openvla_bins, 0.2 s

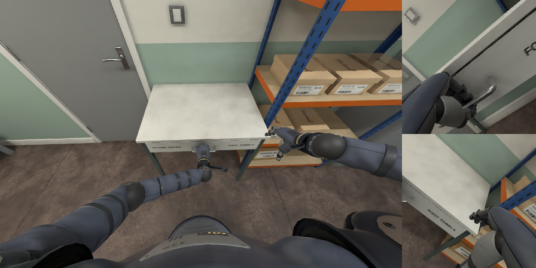R 313 50 580, -2 53 85, -12 -84 52, 96, tips 15 -12 123, 21 106 124, 4 106 125, -12 107 122, -28 101 104. L 26 107 829, -2 13 99, 1 99 -13, 0, tips 15 -41 123, 21 -49 123, 4 -47 122, -13 -48 120, -28 -55 109. Base. Head -5 52. Camera 1431, 0 -62 -79

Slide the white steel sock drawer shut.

128 128 128 128 128 128 255 128 128 128 128 128 128 128 128 128 128 128 128 128 128 128 129 134 127 127 128 129 0 128 128 128 128 128 128 128 128 128 129 129 128 128 128 128 128 128 128 128 128
